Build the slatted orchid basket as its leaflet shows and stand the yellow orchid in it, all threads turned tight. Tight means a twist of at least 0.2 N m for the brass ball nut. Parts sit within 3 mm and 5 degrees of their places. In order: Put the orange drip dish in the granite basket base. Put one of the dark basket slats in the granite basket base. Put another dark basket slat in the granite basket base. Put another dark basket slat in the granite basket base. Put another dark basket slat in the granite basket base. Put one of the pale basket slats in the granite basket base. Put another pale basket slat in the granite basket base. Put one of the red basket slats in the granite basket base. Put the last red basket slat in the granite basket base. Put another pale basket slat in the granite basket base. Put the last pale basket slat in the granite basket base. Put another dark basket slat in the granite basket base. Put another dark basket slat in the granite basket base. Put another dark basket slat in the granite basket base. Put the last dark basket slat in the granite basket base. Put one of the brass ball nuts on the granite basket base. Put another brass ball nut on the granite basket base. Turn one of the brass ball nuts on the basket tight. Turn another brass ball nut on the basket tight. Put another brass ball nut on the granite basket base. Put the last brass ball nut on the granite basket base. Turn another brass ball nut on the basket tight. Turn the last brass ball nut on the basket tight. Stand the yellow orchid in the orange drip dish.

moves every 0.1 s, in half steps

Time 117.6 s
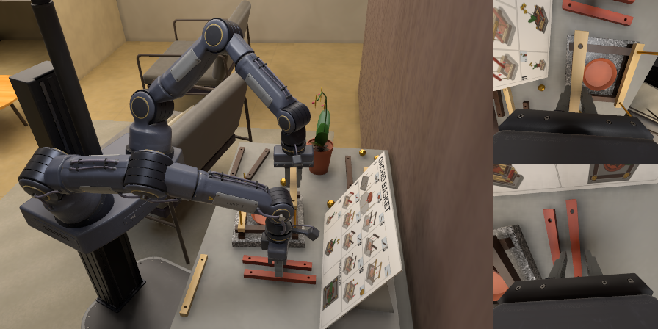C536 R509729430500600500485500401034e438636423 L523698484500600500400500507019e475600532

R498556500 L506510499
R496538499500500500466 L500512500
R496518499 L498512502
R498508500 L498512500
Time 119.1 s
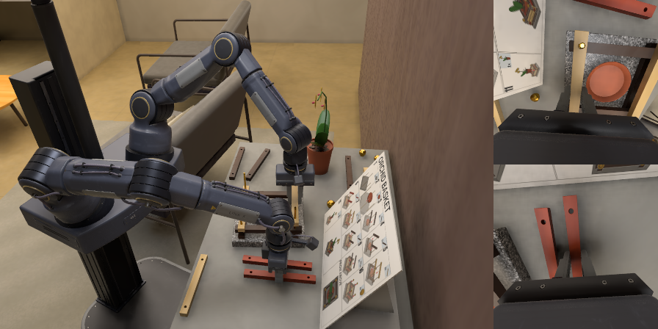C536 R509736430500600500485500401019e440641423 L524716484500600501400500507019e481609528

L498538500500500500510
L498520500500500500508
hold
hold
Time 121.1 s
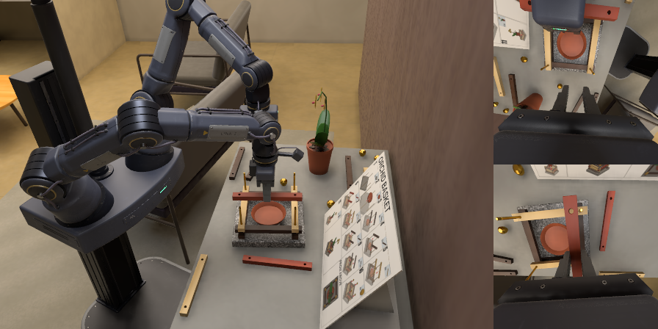C536 R503697470500600500493500400019e435615440 L499677508500600500400500507027e448581555

hold
L496502501
hold
hold
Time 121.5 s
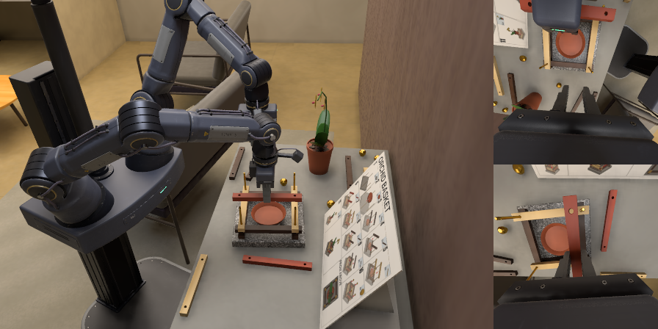C536 R503698471500600500493500400019e435615440 L498676509500600500400500507027e448580555

hold
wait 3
R499502485500498498500
R498502473
R496504471
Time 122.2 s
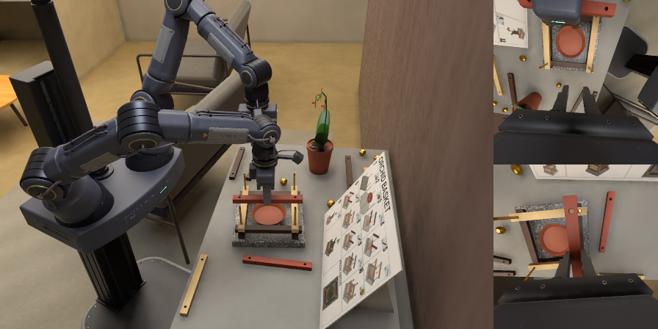C536 R503698468501600500493500400019e434614438 L498676509500600500400500507027e448580555

R496506479
R498510489
R497512495
R496512499500500498500
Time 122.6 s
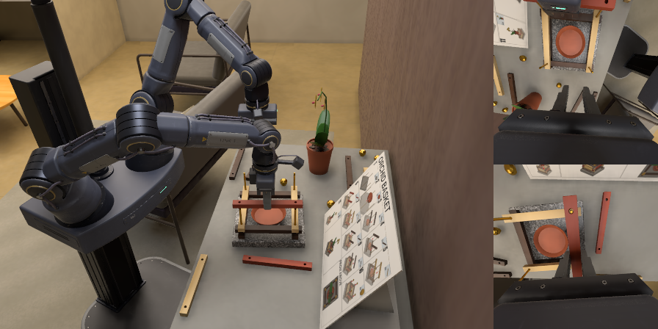C536 R503700465501600500493500400019e434615436 L498676509500600500400500507027e448580555

R498512500
hold
hold
hold
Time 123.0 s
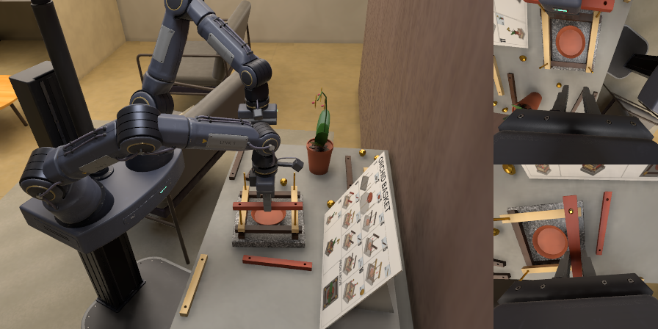C536 R503701465501600501493501400019e434615436 L498676509500600500400500507027e448580555

R496534501
R496566501
R498582500
R498568500500500500510
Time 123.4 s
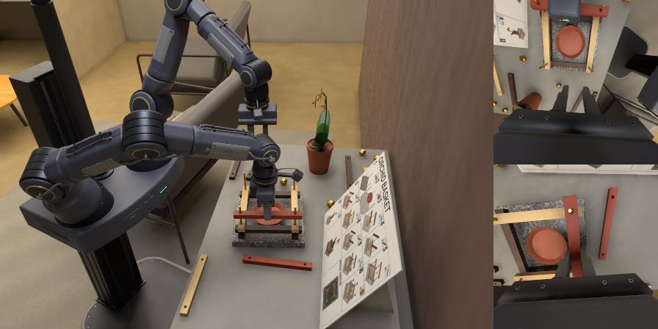C536 R503712465501600500494501400019e437620437 L498676509500600500400500507027e448580555

R496544499500500500508
R496518499
hold
R498500500
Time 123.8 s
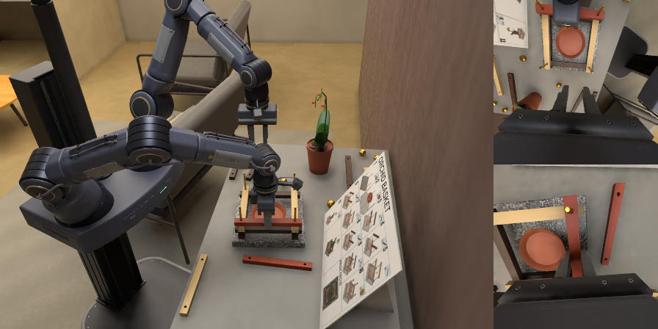C536 R503718465501600500494500400019e438623437 L498676509500600500400500507027e448580555

R498490500
R498472500
R496448499
R496430499500498500500e482468488
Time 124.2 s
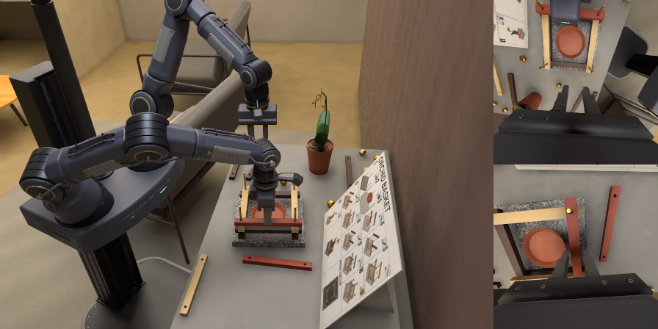C536 R503712465501600500493500400027e437620437 L498676509500600500400500507027e448580555

R489434494500488500500e481468484
R481452486500478500500 L498502498500500500507
R461474471500464500500 L500506490500498500500
R442492457500454500500 L501512478500492500500
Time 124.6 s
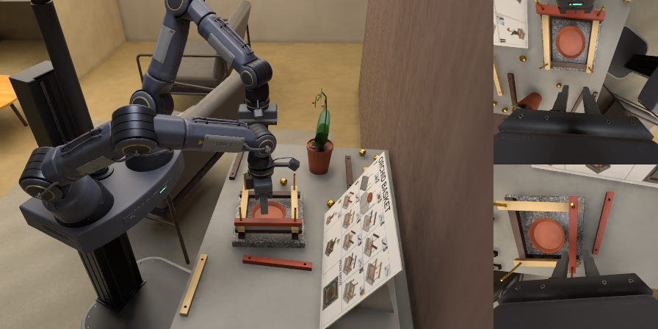C536 R499701463501600501509500400027e432613432 L499677508499600500400499506027e449580555

R424514443500444500500 L503524456500478500500
R419528440500438500500 L505534438500464498500
R415536439500436502500 L509546420500452498500
R417538440500438502500 L511550410500446500500
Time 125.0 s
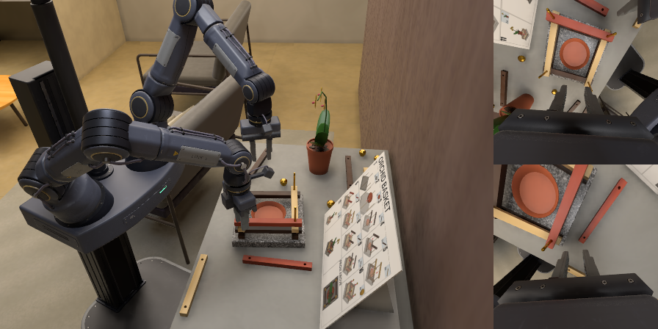C536 R483705450501600501551500414027e422608418 L500684496500600500402500482034e456584546

R417540440500436502500e453500433 L512554402498442500500
R418538442500436500500 L512554402498442498500
R415538439500434500500 L510554402500440498500
R417538439498436500500 L510554402500438500500
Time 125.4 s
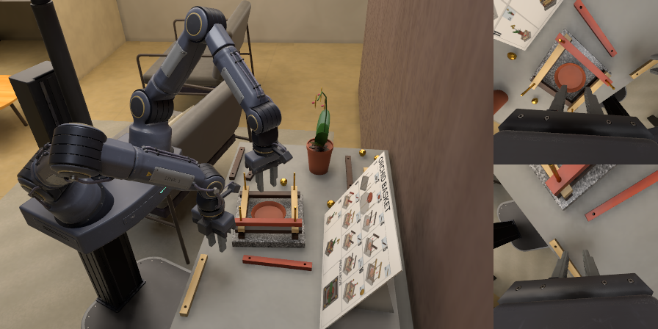C536 R465713437500600501585500447027e412608405 L503695475500600500418500443034e465592527

R424536445498442502500 L512554402498438500500
R438528456500452502500 L514554407498442498500
R452522467500468500500 L514558407498440498500
R470514479500484500500 L511562410500442500500
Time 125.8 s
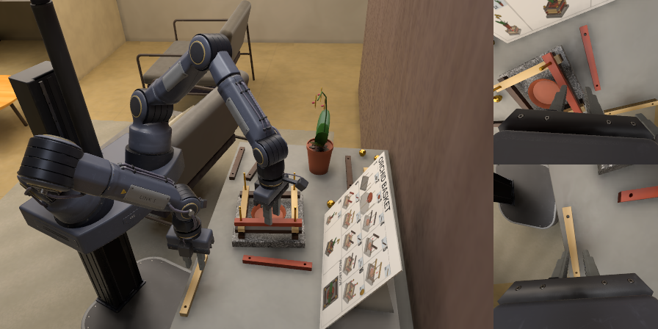C536 R453719428500600501598500478027e403608397 L506705457500600500446500416034e469603506

R486508491 L509562428498448500500
R496504497500498500500 L506558450498458498500
L506546473498472498500
L501532488498486500500
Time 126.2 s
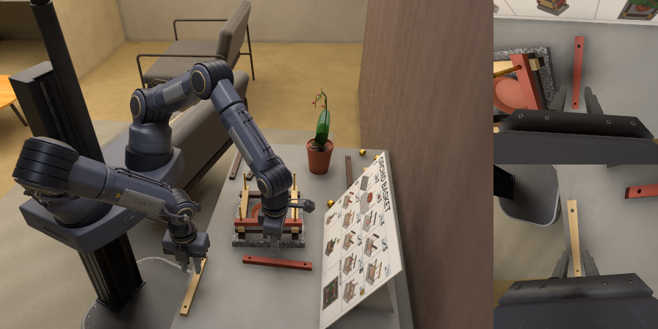C536 R450721426500600501599500483027e402608396 L508719442500600501480501402034e469615494

L500516498
L500506502
hold
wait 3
R499502504
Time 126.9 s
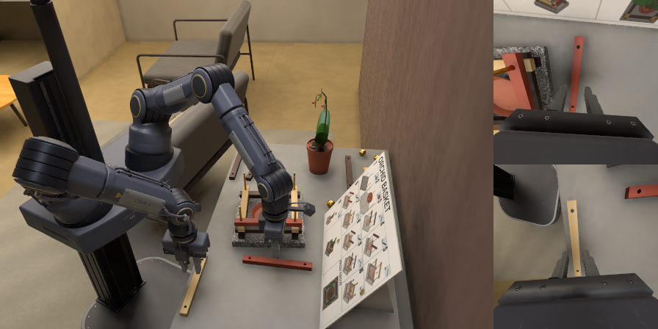C536 R450720426500600501598500483027e402608396 L508721442500600500482500402034e470616493

L499500504
hold
hold
hold
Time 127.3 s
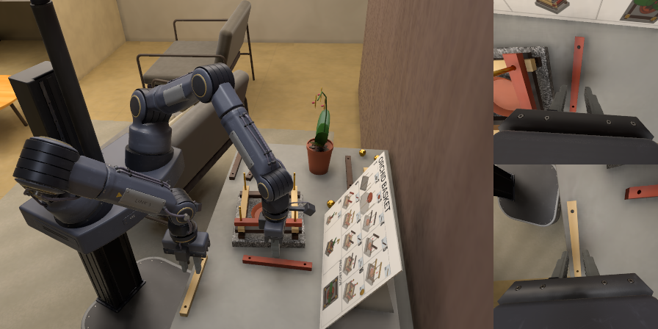C536 R450721426500600501599500483027e402608396 L508720442500600500482500402034e470616493

L500514502
L500532502e511520498
L499554504e516534493
L499566504500500500500
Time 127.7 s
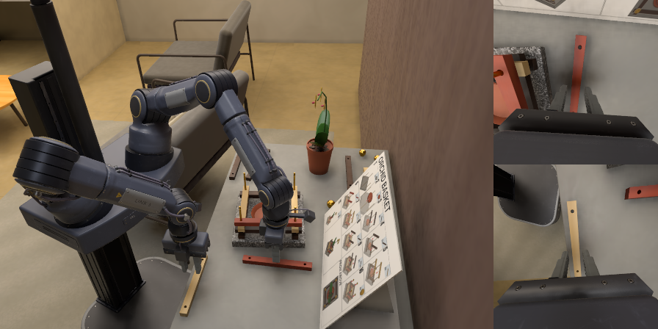C536 R450721426500600501598500483027e402608396 L508729442500600500482500402034e472620492

L498558502
L498538502500500500466
L500518502
L500510502
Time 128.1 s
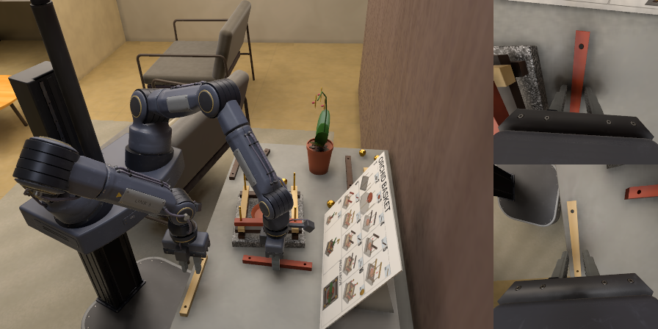C536 R450721426500600501598500483027e402608396 L508736442500600500482500402034e473626490

hold
hold
hold
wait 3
R497502504498502500507 L500488502
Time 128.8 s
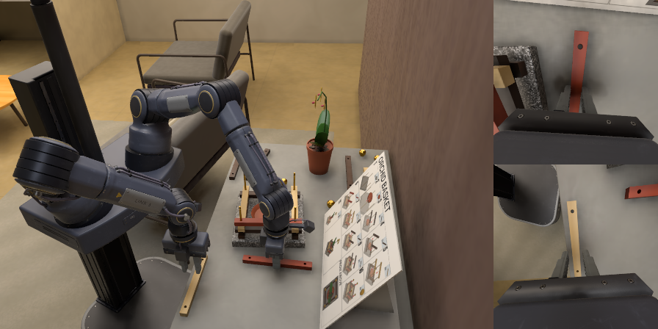C536 R450721426500600501598500483027e402608396 L508736442500600500482500402019e473626490

L500470502
L498444502
L497420505500498500500
L495398513500496500500
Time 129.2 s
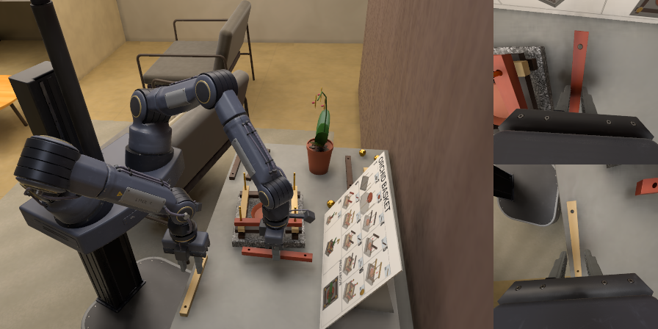C536 R450721426500600500598500482034e403608397 L508725443500600500483500402019e471619493

L493386525500494500500
L491390543500494500500
L489400563500494500500
L492422586502494500500
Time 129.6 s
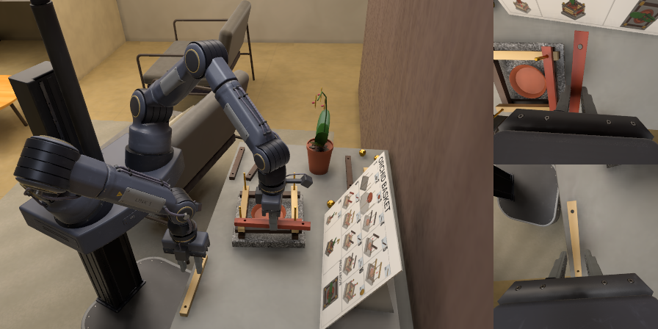C536 R450721426500600500598500482034e403608397 L506701451501600499487500401019e465601504

L497444604502494500500
L504462617500494500500
L509478624500494502500
L508494628502494502500
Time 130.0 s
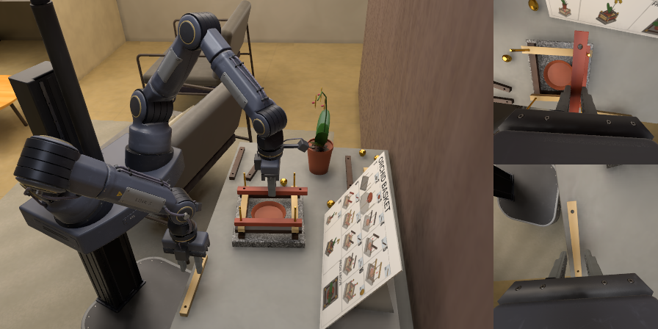C536 R450721426500600500598500482034e403608397 L507692475500600499491500400019e461590522

L501504623502496500500
L489512608
L484520587
L487526552
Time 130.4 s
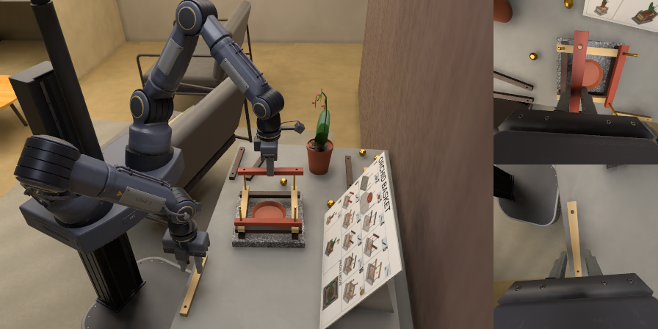C536 R450721426500600500598500482034e403608397 L506694497500600500493500400019e459585534

L493526525500500500500
L496518509
hold
hold
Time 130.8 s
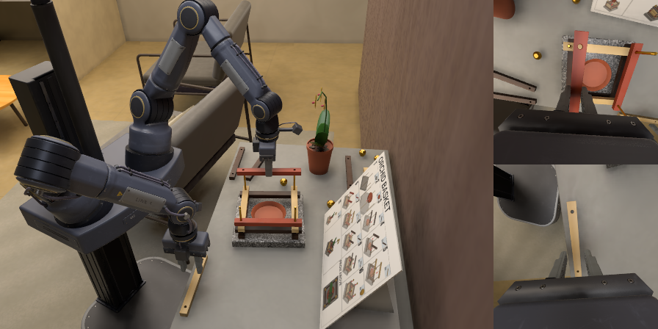C536 R450721426500600500598500482034e403608397 L505698501500600500493500400019e459586535

hold
L498500500
hold
L496500497
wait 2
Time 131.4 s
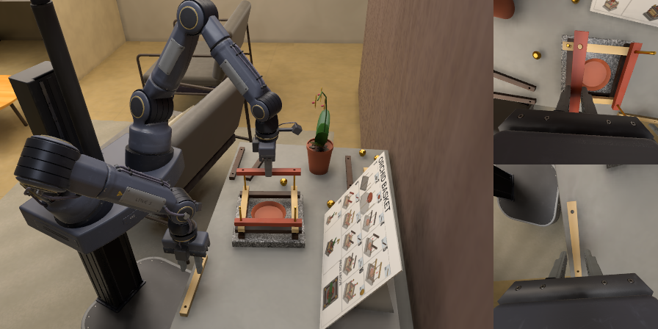C536 R450721426500600500598500482034e403608397 L505698500500600500493500400019e459586535

hold
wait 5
R498514502 L501502515
R498530502 L501504527500498500500
R498552502 L501506527
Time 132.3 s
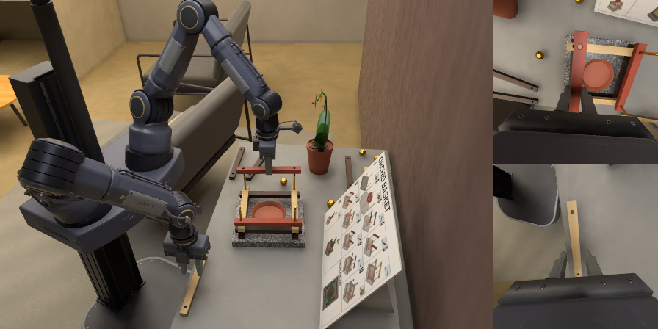C536 R450725426500600500598500482034e404609397 L505698504500600500494500400019e459586536

R498566500e532542492 L500508520
R498558500 L500510510
R498540500500500500466 L499512504
R498520502 L498512502
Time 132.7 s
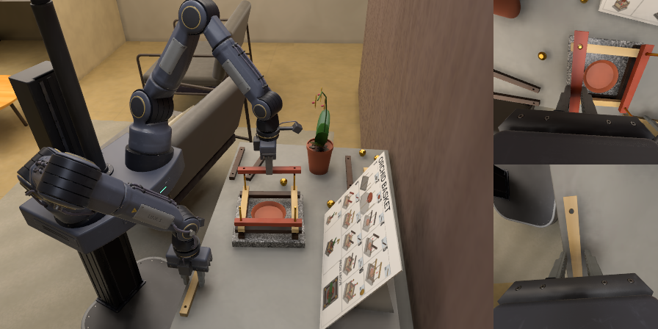C536 R450735426499600500598501482034e410617395 L505700506500600500494500400019e460586537

L498512500
R500502500 L498510500
hold
hold
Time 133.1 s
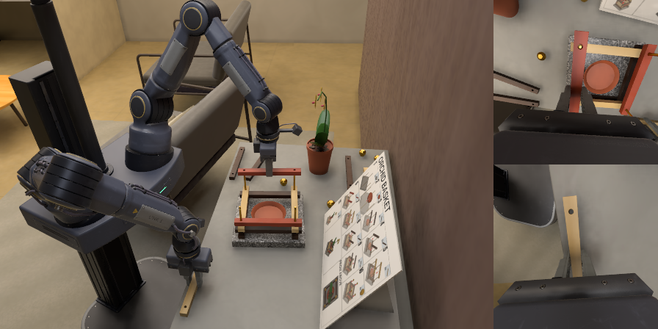C536 R450736426500600500598500482019e411618396 L505702505500600500494500400019e461587536

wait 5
R496502499
hold
hold
hold
R498494502 L498534502
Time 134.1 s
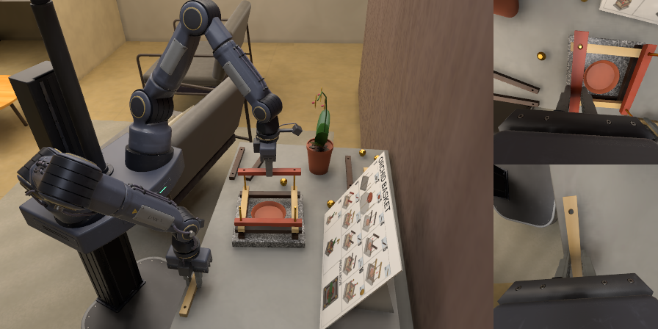C536 R450736426500600500598500482019e411617395 L505702505500600500494500400019e461587536

R498482502 L498566502
R500462502 L500576500
R501444504 L500570500500500500510
R509430516 L498544502498500498508
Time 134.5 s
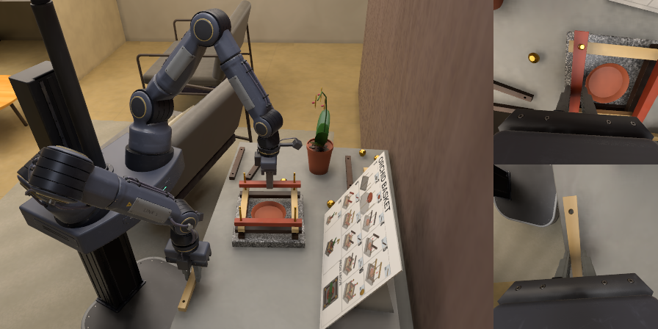C536 R450730426500600500598500482019e407612396 L506714505500600500494500400019e469594531

R520424533500498500500 L498518502
R530422549500496500500
R537430559500496500500 L498500502
R541434568500496500500 L498490500
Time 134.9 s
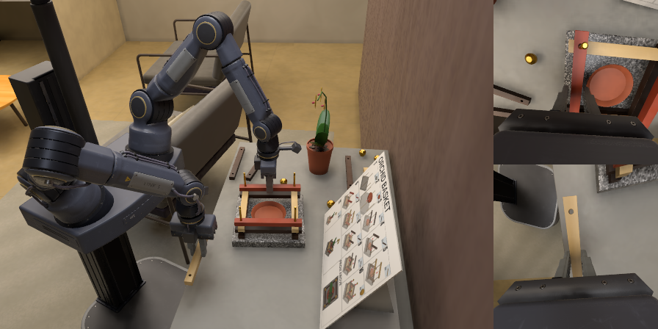C536 R456712436500600500599500484019e406605402 L505718506501600500494500400027e470594531

R544440573500496500500e524490534 L498478500
R547444575500496500500e531496535 L498456500
R547452575500496500500e536500540 L498440502
R551460580500496498500e543504546 L499440506
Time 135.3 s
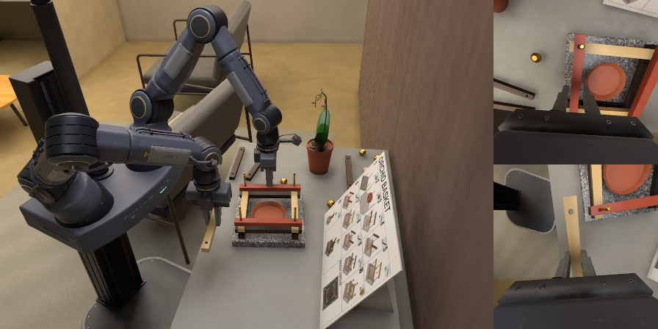C536 R466699452500600500599500487019e412603410 L506709505501600499494500400027e465590534

R550468582500496498500 L501456513
R554476585500496500500 L506478528
R555484589500496500500 L510500549
R555494587500496500500 L513520574
